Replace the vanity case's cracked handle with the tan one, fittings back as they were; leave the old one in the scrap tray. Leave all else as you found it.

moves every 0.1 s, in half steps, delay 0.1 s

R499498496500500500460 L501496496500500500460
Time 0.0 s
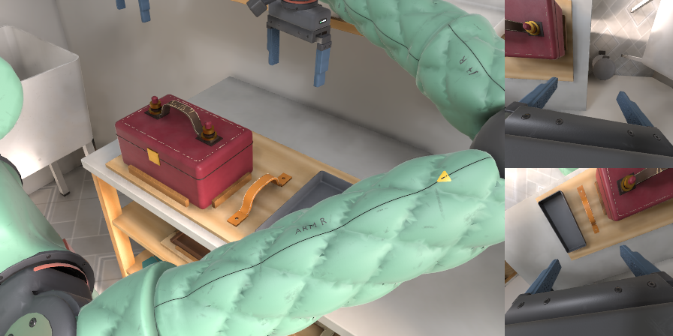C539 R517601445500600500434500575110e562565328 L423601525500600500434500575110e301577516

R489500498503500497460 L504500488500500500460
R475506500508498493460 L510506473500498500460e517508513
R450512502514496487500 L520514455500496500460e527518522
R430518505521496480460 L530520439500494500462e534512524
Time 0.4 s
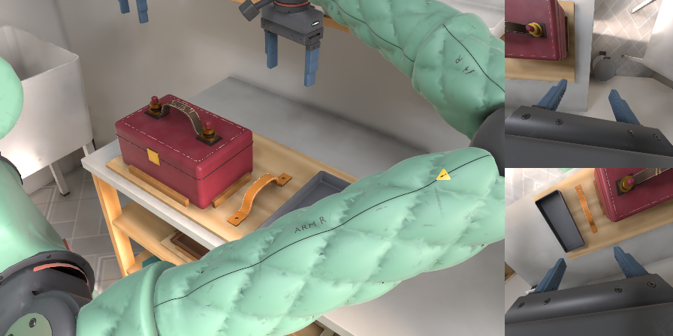C539 R513602445504600504433500574078e562564329 L425602521500600500433500574067e302577517

R412522507523494475460 L535524422500492500500
R399524507526494472465 L541528410500490500500
R391526508530494471500e465458550 L545534404500490500500e548462505
R389526509532492470500e455452560 L547534403500490500500e554456503
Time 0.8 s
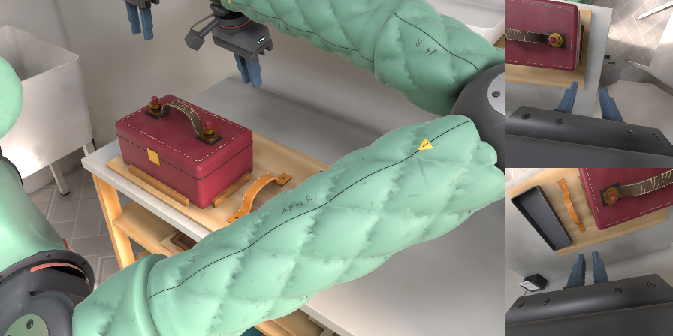C539 R494608448522595521430500572014e558558334 L432609505499600500428500570040e308577520

R387526510533492472500e446448571 L543530411499490498500e554458503
R387526510531492472500 L537526424499492498500e550464504
R391524510531494472500 L525518443499494498500e541474503
R389524509531494474500 L518512460500496500500e532480502
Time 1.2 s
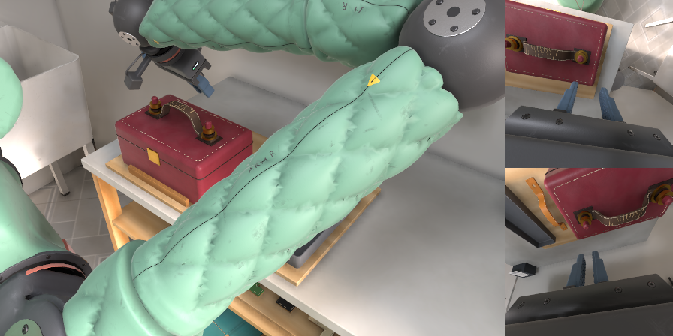C539 R470614450540581543426500568014e546545347 L441616488500600500424500565040e318568520

R396522506530492477500 L510504475
R413516505524494479500
R433512502519496483500
R454508501515498488500
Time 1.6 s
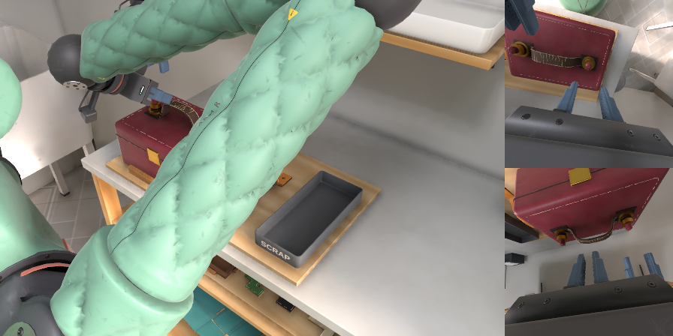C539 R450619453551563559424500565014e527534367 L442617484500600500423499564040e322564519

R474504498509498495500
hold
hold
hold
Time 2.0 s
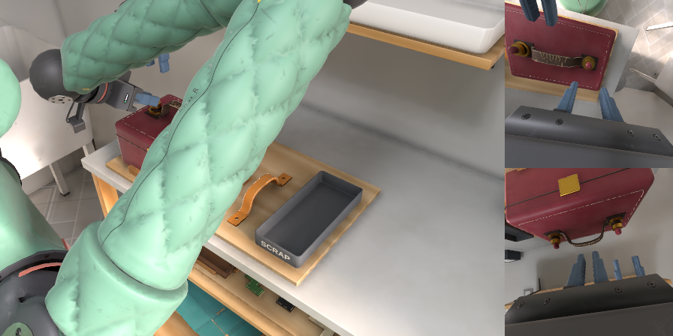C539 R445620453552557563423500564014e518531373 L443617484500600500423500564040e323564519

hold
hold
hold
R498494494 L498496494
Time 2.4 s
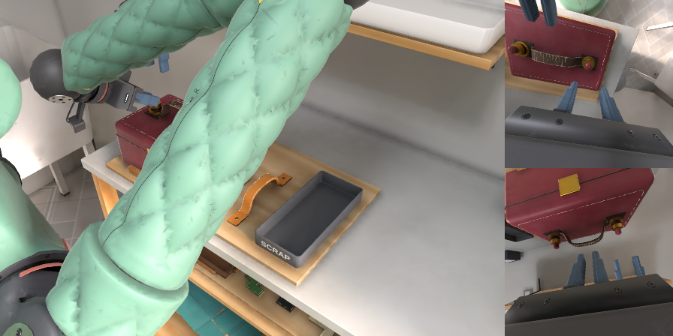C539 R445620453552558563423500564014e519531374 L442617484500600500423500564040e322564519

hold
hold
hold
R500502500 L499498496500498500485
R508516504 L496512489
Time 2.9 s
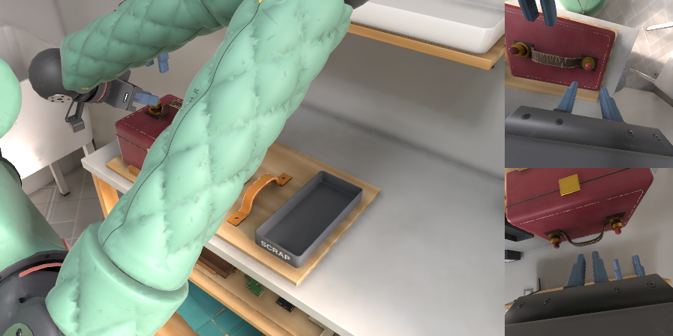C539 R445619453552558563423500564014e518531373 L442617483500600500423500564040e322564519

R516534509 L493532481500500500500
R525554517 L489552474
R528566520 L488558472e501518510
R522566514 L490552478e505516509
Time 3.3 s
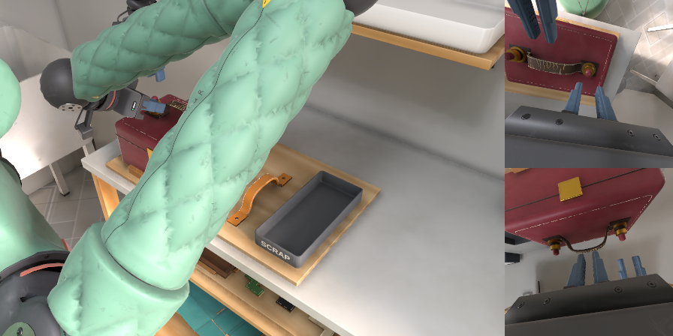C539 R448627455552558563423500564014e520535377 L441623480500600500423500564025e322567521

R511556507 L495540487e503516509
R503540501 L497528492e503514509
R501524497 L498518494e505510507
R501516496 L501508496
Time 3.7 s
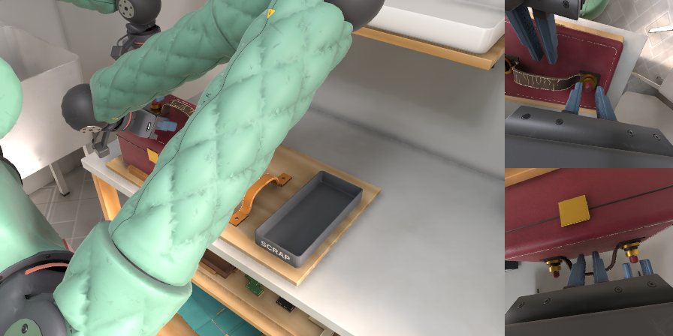C539 R451639458552558563423500564014e522541384 L439633478500600500423500564025e323569522

R499514496 L501500497
hold
L500498500500500500475
R502512499
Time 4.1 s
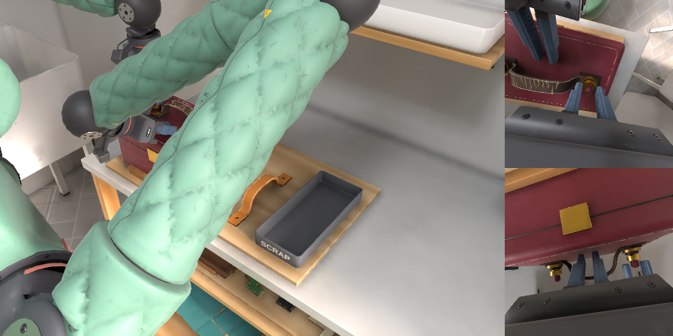C539 R451641458553556564423500564014e521542386 L439634477500600500423500564025e323569522

hold
hold
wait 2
L501488497
L501478497
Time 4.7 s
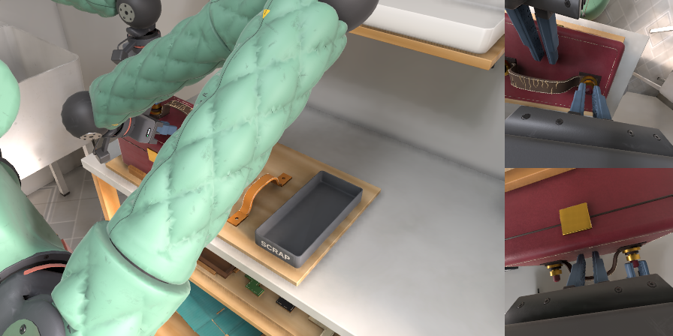C539 R451641458553556564423500564014e521542386 L439635478500600500423500564014e323569522

L501468497
L504468499
L517482505
L532492512
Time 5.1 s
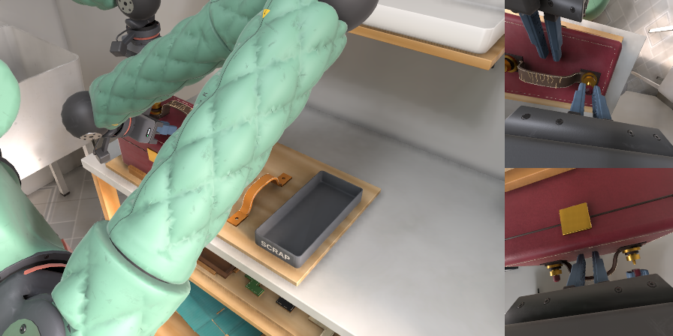C539 R451641458553556564423500564014e521542386 L440630478500600500423500564014e323568521

L547498520e540484505
L553502524e546484505
L543520519e539496510
L525538510e528510514
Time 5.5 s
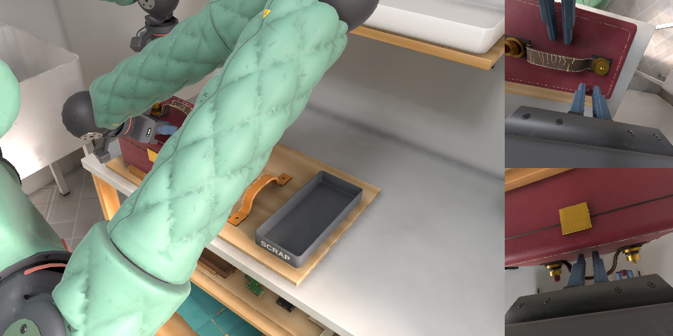C539 R451641458553556564423500564014e521542386 L450630483499600500423500564014e331564522

L510546503e515518514
L502542499e510518511
L499530498e507514508
L501518496
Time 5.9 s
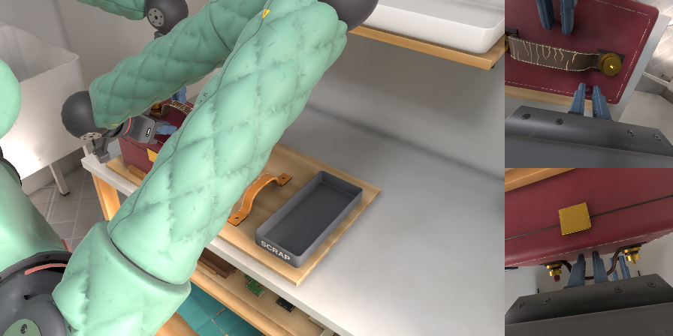C539 R451641458553556564423500564014e521542386 L452640484500600500423500564014e335566524

L501508496
hold
L499498498
hold
L499498498500500500510
hold
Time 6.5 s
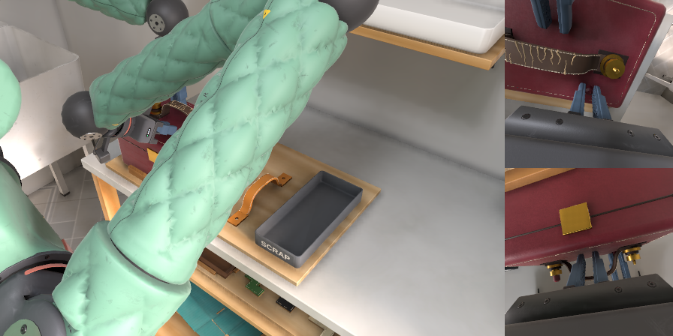C539 R451641458553556564423500564014e521542386 L452642484500600500423500564014e335567525

hold
hold
L499494498
L499476498
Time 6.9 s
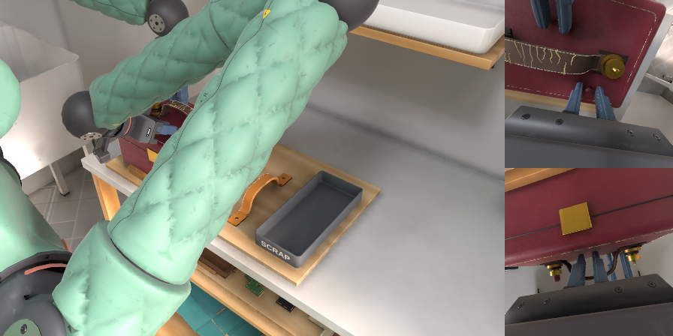C539 R451641458553556564423500564014e521542386 L452642484500600500423500564024e335567525

L501456497
L501442496
L502436493e496480489
L506452487e507476489
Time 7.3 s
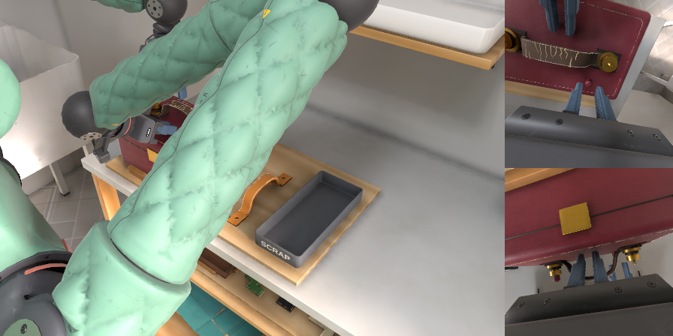C539 R451641458553556564423500564014e521542386 L452633484500600500423500564024e334566523

L517468475
L529484456
L540494438
L549498422e581458489
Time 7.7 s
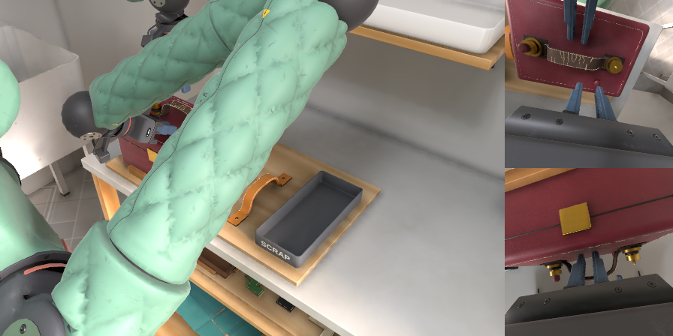C539 R451641458553556564423500564014e521542386 L456628477500600500423500564024e338559521

L555498413e589452482
L554498411e592456479
L550498419e586464481
L541500435e571476486
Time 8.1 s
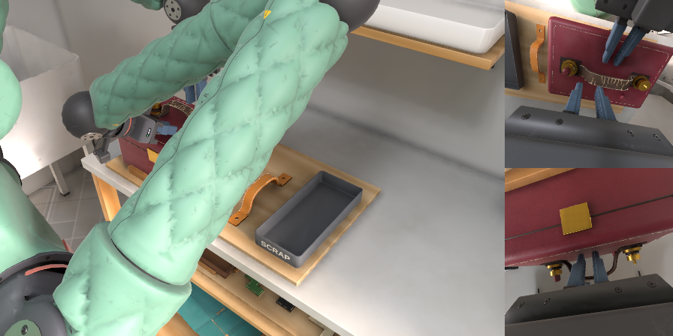C539 R451641458553556564423500564014e521542386 L467628459499600500423499564024e356549517

L527508455e552488491
L514520474
L504528488
L501526496
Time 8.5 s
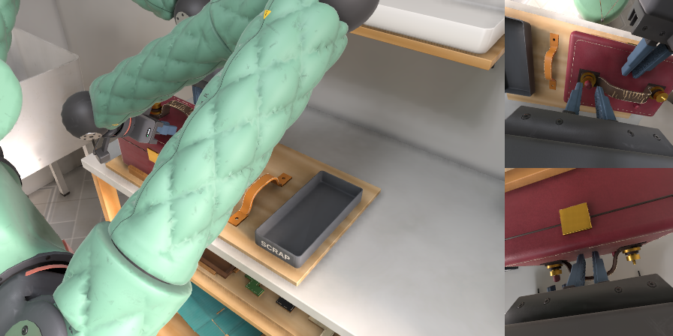C539 R451641458553556564423500564014e520542387 L472631451500600500423499564024e368544513

L501518497
L501508497
hold
hold
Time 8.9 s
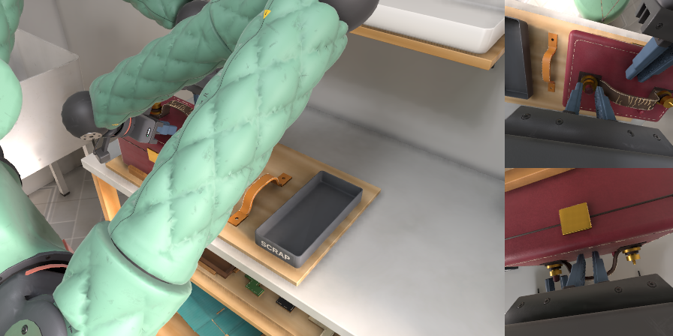C539 R451641458553556564423500564014e520542387 L473635451500600500423500564024e370546514

L499498498500500500476
hold
hold
hold
hold
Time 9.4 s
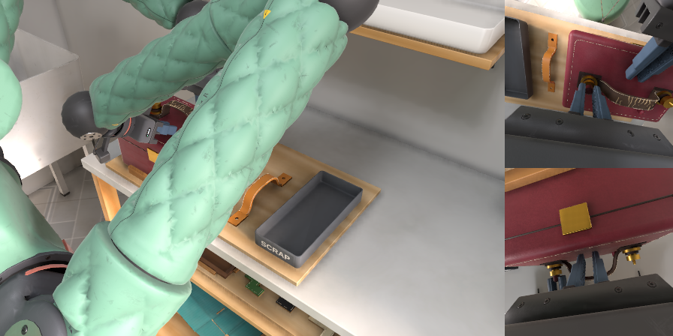C539 R451641458553556564423500564014e520542387 L473635451500600500423500564014e370546514

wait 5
L501498497
hold
hold
L501490497
L501480497
L501470497
L500468500e492494496
L505482513e492502503
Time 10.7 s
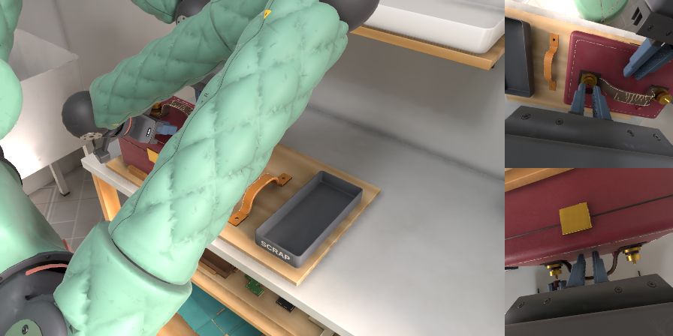C539 R451641458553556564423500564014e520542387 L473631451500600500423500564014e369546514

L509492531e493514511
L511500549e491524518
L511504557e490526520
L509520545e498526520
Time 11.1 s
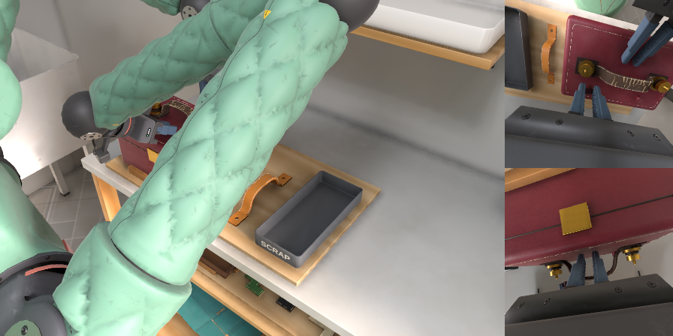C539 R451641458553556564423500564014e520542387 L475630459500600500423500564014e366547515

L506538523e510524516
L505546507e515522514
L502544499e517520513
L501532497e514516510
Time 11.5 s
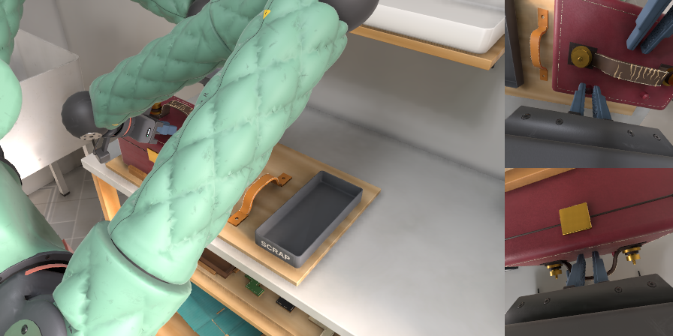C539 R451641458553556564423500564014e520542386 L476638465500600500423500564014e367551518

L499522498
hold
L499500498
hold
hold
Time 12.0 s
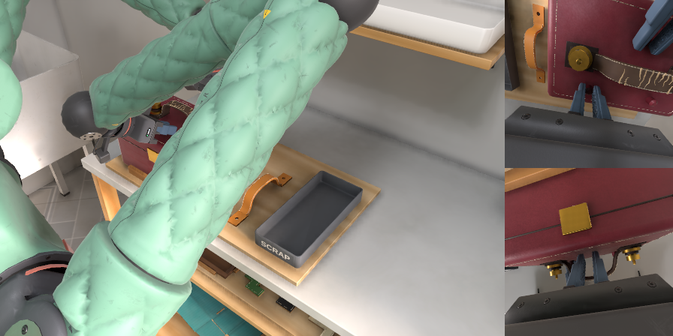C539 R451641458553556564423500564014e520542387 L476642465500600500423500564014e368553519

R501492497 L499498496500500500510
R502474495e513490476 L499496496
R502454487494500506500 L501478496
R501444472489500510500 L501454496502500499516
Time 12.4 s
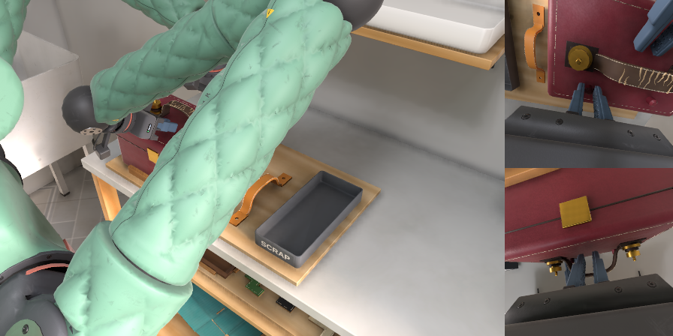C539 R451638458552558563423500564014e521541384 L476642465500600500423500564024e368553519

R505442447480500515500 L498438494502504499500
R511440427472500522500 L498438494500510500500e490492495
R512438413466500529500 L500460494500532500500e497504503
R517438407462500532536 L501484491500556500500e505522515
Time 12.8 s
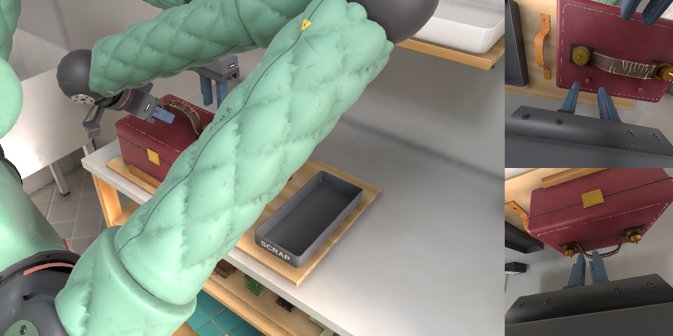C539 R453626446543573552423500564014e530538368 L476630464500600500427500568033e365550517

R526442404462500530500 L499498492500578500500e510538524
R538450408467500526500 L497498491500592500500e513542525
R555460413475500519500 L495498487501600502500e515542526
R569470419480500515500 L497498484500602500500e519542523
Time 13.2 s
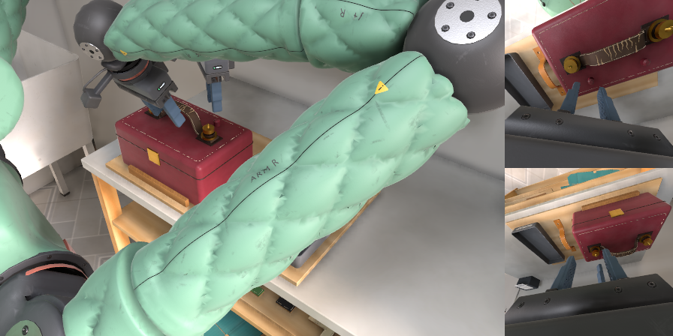C539 R459614427526591532423500564050e546543343 L475629463500600500479500598033e365555521

R582482425485500512500 L497498486500604500500e516542522
R588488431488502508500 L497498486500604500500e518540521
R593488432489502506500 L495500487500604500500e518542521
R591488433491500505500 L495500487500604500500e521540518
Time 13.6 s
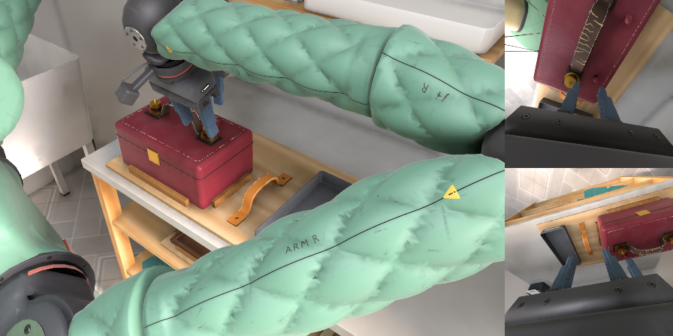C539 R477610411518596522423499564050e558555317 L475629460500600500553500585033e368563525

R591490433491500505500 L495500487500604500500e520538516
R587488434491500505500 L497496486500602500500e522536516
R589488433491500505500 L495498487502604499500e522538516
R590488435491502505500 L496498489502604499500e522538514
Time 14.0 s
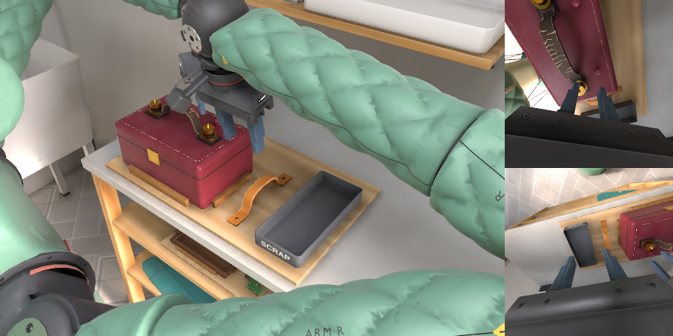C539 R496608397513598517423500563050e563569292 L475629458500600500597500524033e370570529

R588488436489502506500 L496498489500604500500e521536512
R588488436489500506500 L496498489500604500500e521536512
R588488436491500505500 L494498489500602500500e521536512
R586488436491500505500 L494500489500602500500e521538512
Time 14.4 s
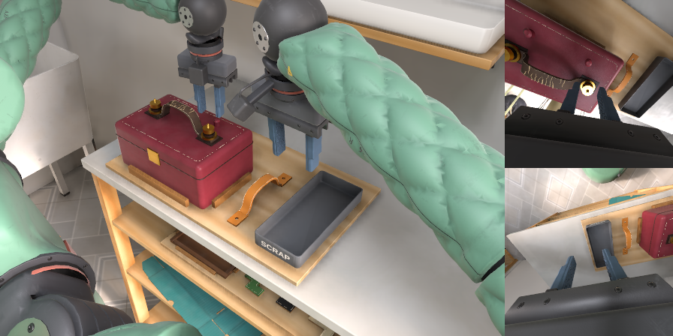C539 R516606383508599510423500564050e562583270 L474629455500600500586500449033e374577531

R588486436491500505500 L494500489500604500500e524536509
R587486438491500505500 L494498489500604500500e522536509
R583488440491502505500 L494498489500604500500e522536509
R576488444491500505500 L494500489500600500500e522534507
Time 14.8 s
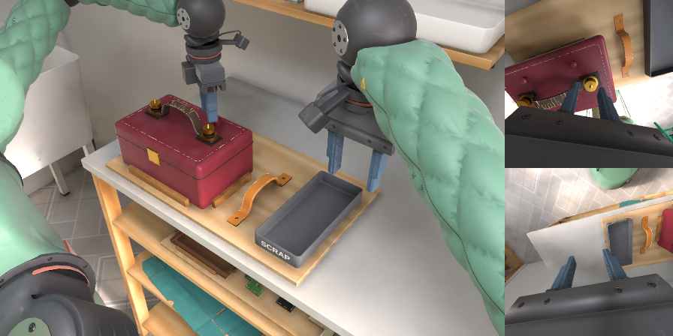C539 R535604369503600505423499564050e559594254 L474629453500600500527500404033e377584533

R557490457492500503500 L495502491500586500500e520534508
R535492473494500502500 L495508493500566500500e517530507
R517494488 L495524498500540500500e513528506
L496538499500516500500e508526506
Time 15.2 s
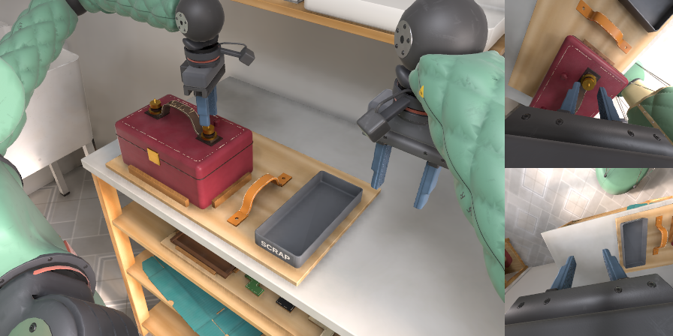C539 R546602360499600500423499564050e556599246 L473631451500600500469500405033e380590535

L496534499
L497522499
L497508499
L497500499500500500467
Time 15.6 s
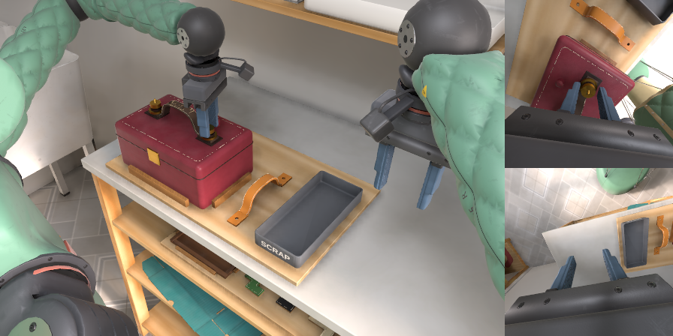C539 R546602360500600500423500564050e556599246 L473638451500600500466500406033e381593536

hold
hold
R496496501
hold
